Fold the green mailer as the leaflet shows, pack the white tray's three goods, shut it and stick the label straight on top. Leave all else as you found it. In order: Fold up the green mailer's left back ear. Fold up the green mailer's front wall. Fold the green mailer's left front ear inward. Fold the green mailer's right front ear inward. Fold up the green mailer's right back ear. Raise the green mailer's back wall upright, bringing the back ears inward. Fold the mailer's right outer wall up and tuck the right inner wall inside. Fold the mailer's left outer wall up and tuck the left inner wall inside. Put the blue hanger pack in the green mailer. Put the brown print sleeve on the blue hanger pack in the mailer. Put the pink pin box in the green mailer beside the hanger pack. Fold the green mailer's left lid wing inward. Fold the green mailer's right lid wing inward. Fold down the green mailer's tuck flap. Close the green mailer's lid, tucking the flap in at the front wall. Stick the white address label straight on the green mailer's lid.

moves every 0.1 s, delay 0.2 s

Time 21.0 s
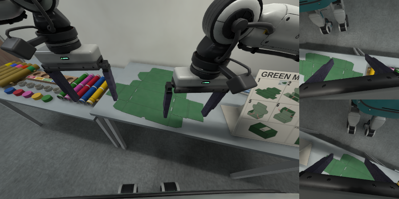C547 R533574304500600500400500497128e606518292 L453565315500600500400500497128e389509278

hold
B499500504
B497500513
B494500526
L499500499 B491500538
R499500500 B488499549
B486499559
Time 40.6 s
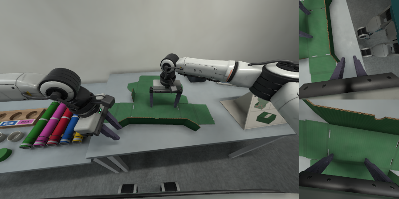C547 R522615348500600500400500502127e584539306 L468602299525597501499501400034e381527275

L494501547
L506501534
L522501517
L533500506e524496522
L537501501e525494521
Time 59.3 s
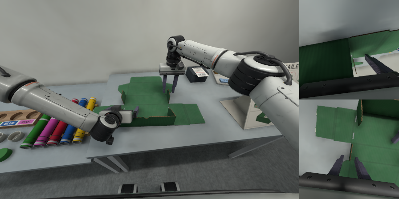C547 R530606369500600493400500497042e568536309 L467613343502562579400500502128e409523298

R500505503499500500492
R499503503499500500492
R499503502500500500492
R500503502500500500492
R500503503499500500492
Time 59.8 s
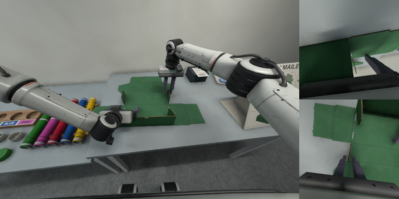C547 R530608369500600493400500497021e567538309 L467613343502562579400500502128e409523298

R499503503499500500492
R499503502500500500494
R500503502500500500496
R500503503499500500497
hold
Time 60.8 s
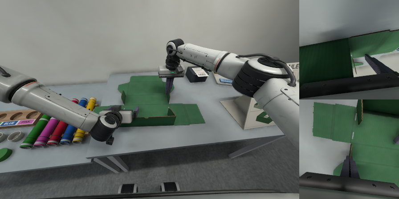C547 R530607368501600500400501497002e572537309 L467613343502562579400500502128e409523298

R501493496524500501500
R501493493526500501500
R501493490528500501500
R501495488528499501500
R501497486525499501500
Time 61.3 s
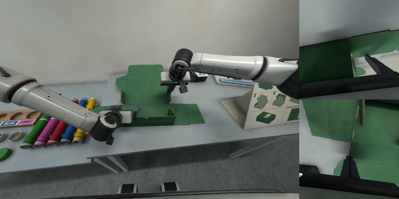C547 R530602365499592538400501497002e595533302 L467613343502562579400500502128e409523298

R500501482516500501500
R500505478506500500500
R500510473
R500515470
R499519473
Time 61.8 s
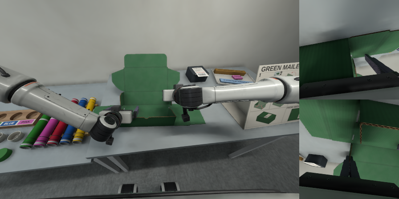C547 R531598355498567574400500497003e605537297 L467613343502562579400500502128e409523298

R499522479
R499520486
R499519491
hold
hold
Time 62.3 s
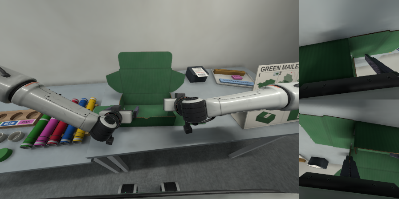C547 R531601347498567575400500497003e605539296 L467613344502562579400500502128e409523298

hold
hold
R499515498498499500500
R499516496501499500500 L495522505502498503460
R499516496502499500500 L493519503502497502460
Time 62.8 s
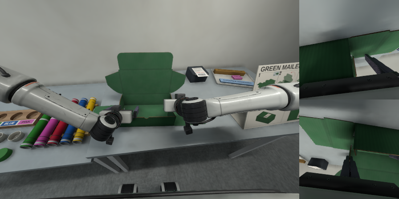C547 R531601346498567574400500497002e605539296 L467613344502562579400500502128e409523298

R499516496501499499500 L491516501502497501460
R499515498499499499500 L489512499502497500500
L488510498502498501460
L491509499503500501460
R499513501 L493509500503502501460
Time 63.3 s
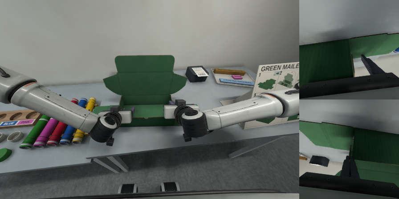C547 R531602343498560580400500497002e605543296 L465612342498562578400501496090e408523297

L493509501502502501460
L494509502501501501460
L493510503502501501460
L495509503503502501460
L494509502502501502460
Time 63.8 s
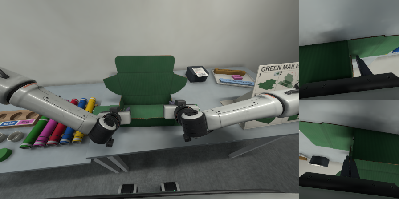C547 R531602343498560580400500498002e605543296 L465612341498562578400501496050e408524297

L495509502502501501460
L495509502502501501460
L493510503502501502466
hold
L494509504
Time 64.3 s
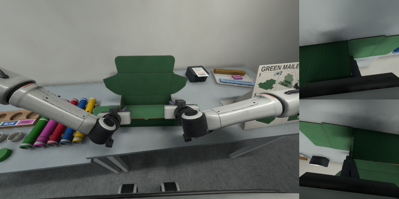C547 R531602343498560580400500498002e604543296 L465612341498562578400502496013e408524297

hold
hold
hold
R499512501496498500512 L497510503
L498514503e510504506
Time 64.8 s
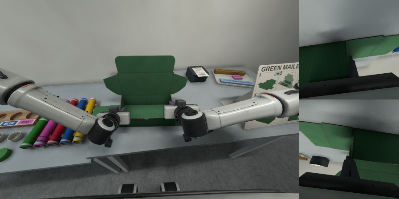C547 R531602343498560580400500498002e605543296 L464612341499562579400501497004e407524297

R499511501496499499528 L498517503e516502508
R498510501 L498518503e515505508
hold
hold
hold
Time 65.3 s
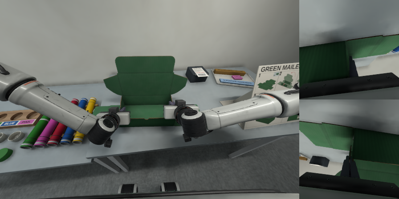C547 R531603343498560580400500498002e605544296 L464613341499562579400501498003e410520298

L498518503
hold
hold
R501502502497500500500
R502495501490500499500
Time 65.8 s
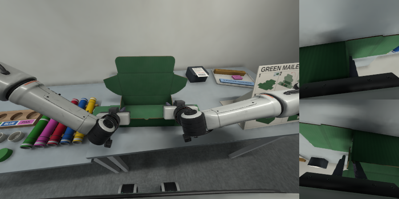C547 R530605343497562578400500497030e605544296 L464613341499562579400501498003e411520298

R502486500483500499500
R502479498477501499500
R505477496472501499470
R517485494469501499500
R530496491469500499500
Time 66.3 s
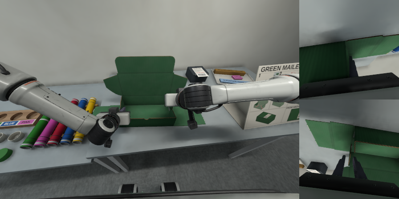C547 R532597342499581558400500497030e607535295 L464613341499561579400501498003e411520298

R538506491471499500500
R542512492475499500500
R545518495482498499500
R546523499489496499500
R547526501492496499500
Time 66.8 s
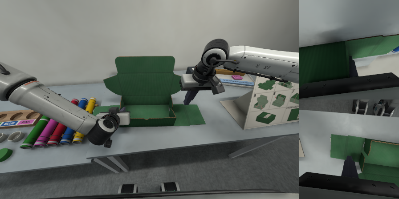C547 R550597337499599511400499497000e613529290 L464613341499561579400501498003e411520298

R546526501493496499500
R538521501495497499500
R528516502497498499500
R516510502498498499500
R508506502
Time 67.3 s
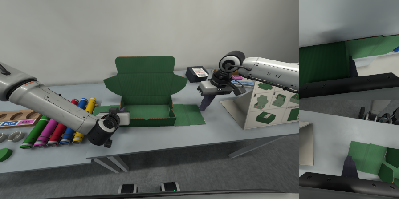C547 R574608336499600498400499490000e622535281 L464613341499561579400501498003e411520298

hold
hold
hold
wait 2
R499501502
hold
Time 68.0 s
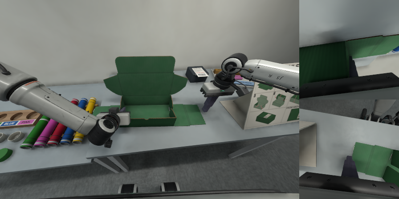C547 R577610336500600497401499489000e623536280 L464613341499561579400501498003e411520298

hold
R499501502
hold
R499502501
R500507501
R501514501
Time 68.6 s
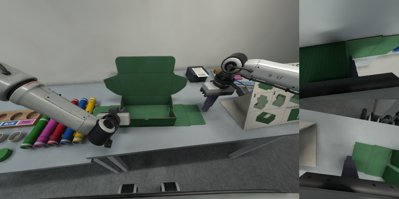C547 R577610336500600497401499489000e623536280 L464613341499561579400500498003e411520298

R501516501
R500515501
R496510501
R491504502e497498504
R491500502503500500500e501496499
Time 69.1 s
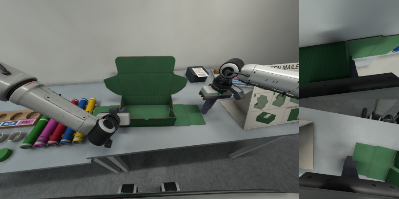C547 R577615336500600497401499489000e623538280 L464613341499561579400501498003e411520298

R492496502507500501500
R492492502511499502500
R490489502514499503500
R487486501513501509500
R483483501509503516500
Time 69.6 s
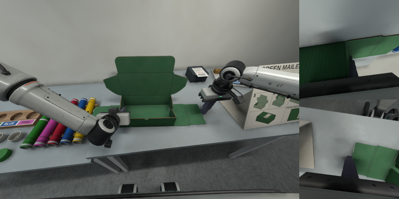C547 R576614336502600507401502490000e625536277 L464613341498561579400500498003e411520298

R475484500504504525500
R468487499500504532500
R463494499498502535500
R464503500497500532500
R477508502497499525500
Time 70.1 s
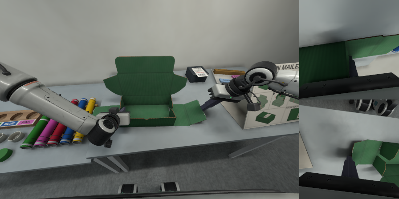C547 R572606336478595523402478497000e633537261 L464613341498561579400500498003e411521298

R487515502497498517500
R487516502497497510500
R486512501498497505500
R490499501499499503500
R489485501500501503500
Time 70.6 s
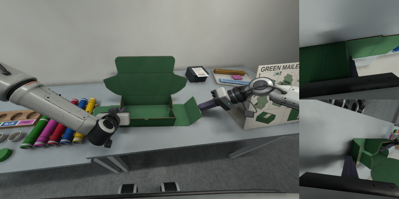C547 R559609335437576518423436498000e634541259 L464613341498561579400500498003e411520298

R482474501501501502500
R476470501501501501540
R478484501501501502540
R484501501501501504540
R487508501500501504540e499500503
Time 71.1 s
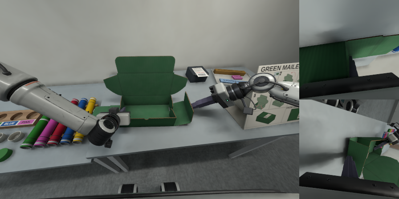C547 R552600335434573519426433498000e634540259 L464613341498561579400500498003e411520298

R486506501500500503540
R489503501500500501540
R495504501499500500522
hold
hold
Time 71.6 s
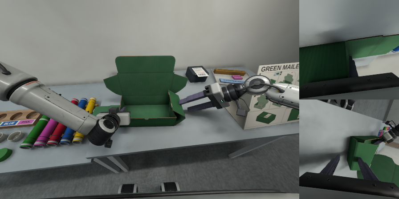C547 R546600335430568522430429498074e634540260 L464613341498561579400500498003e411520298

R491503498500499499495
R482502494500500498475
R475499494499500495500
R473496497499499492468
R473496499499499488500
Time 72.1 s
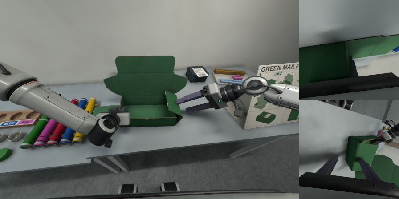C547 R542599334430568522430429499085e633540261 L464613341498561579400500498003e411520298

R475501500500500484487
R482508504505503481500
R490512510511506480494
R497512513513506482500e484490523
R502510514513505485500
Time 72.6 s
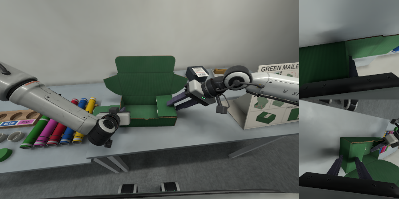C547 R529598333448581525416446498050e626536275 L464613341498561579400500498003e411520298

R504510514512505487500
R505510513512505488485
R505510513513504488500
R502509515514503488500
R503510515514503488500
